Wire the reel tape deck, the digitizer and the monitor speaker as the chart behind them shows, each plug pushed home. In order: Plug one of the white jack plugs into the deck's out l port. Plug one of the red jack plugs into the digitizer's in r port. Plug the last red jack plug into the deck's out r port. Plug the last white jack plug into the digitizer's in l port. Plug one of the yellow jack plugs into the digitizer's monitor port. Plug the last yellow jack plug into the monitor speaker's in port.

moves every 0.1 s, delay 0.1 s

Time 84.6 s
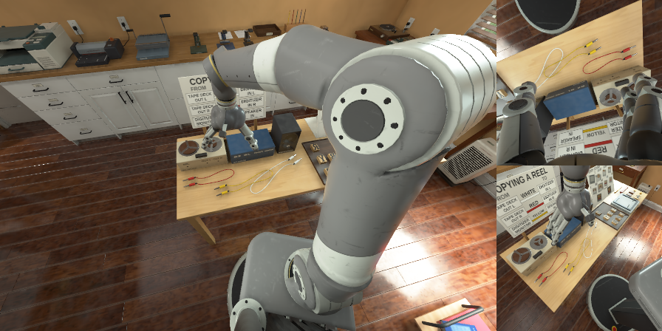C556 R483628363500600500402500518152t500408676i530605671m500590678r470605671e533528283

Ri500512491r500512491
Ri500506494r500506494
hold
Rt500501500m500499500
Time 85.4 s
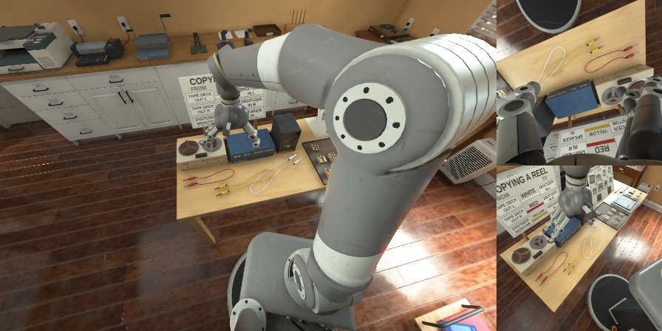C556 R487628364500600501402500518140t500417677i530619662m500580679r470619662e534528283

R538527517508498502500t500507499m500489499
R542533518511497503500t500507500m500489500
R543536518513497503500t500506500m500488500
R543536518514497504500t500507500m500487500
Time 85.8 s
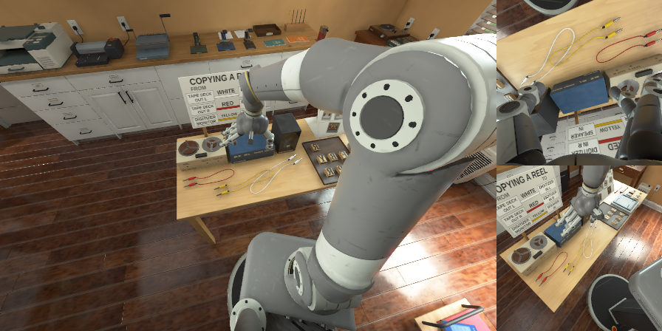C556 R504641372496599513401494514118t500425676i530619662m500567678r470619662e538527281

R543537518514497504500t500508500m500488500
R543538518515497503500t500508500m500488500
R537533515514497503500t500509500m500489499
R530527512511498502500t500509500m500495500
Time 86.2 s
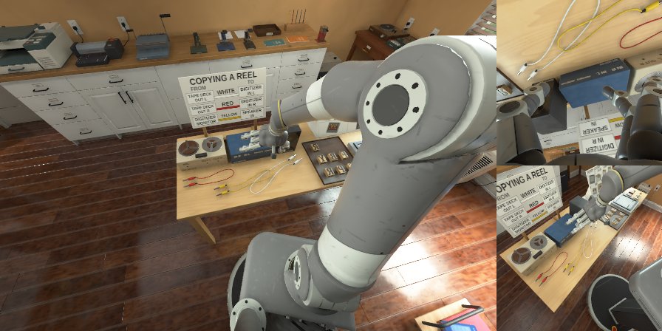C556 R523658381490594533401486507095t500433676i530619662m500552678r470619662e543528284

R527524510509499501500t500510500m500495499
R525523510509498501500t500510499
R526525511509498502500t500510499
R527527511509498502500t500509499
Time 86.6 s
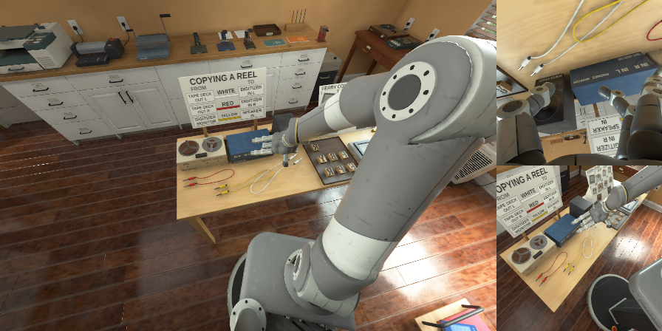C556 R535669386487588545401484503079t500444676i530619662m500546677r470619662e553531291

R527528512509499502500t500502500i500505496m500493499r500505496
R527531513508499502500t500501501i500506495m500500499r500506495
R525533512507498501500t500504500i500505496m500496499r500505496
R517528508t500511499i500499500m500488498r500499500
